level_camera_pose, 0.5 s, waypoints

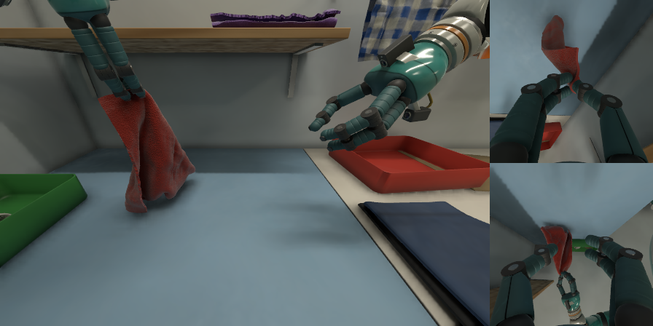R 131 80 258, -74 67 2, 4 7 -100, 40, tips 0 -29 145, 12 28 146, -12 28 146. L -189 20 296, 1 93 37, -44 -33 84, 0, tips 0 8 146, 12 -7 147, -12 -6 148. Base. Head 0 29. Camera 289, 0 48 88, 100 0 0
R533520314426567502504507400040t500500500i500500500m500500500 L453505324501593537456467584000t500500500i500500500m500500500 B500500500 E500500

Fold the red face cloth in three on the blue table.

R533520314426567502503507400040 L463492321505592539476464590000t500490496i500507497m500509496
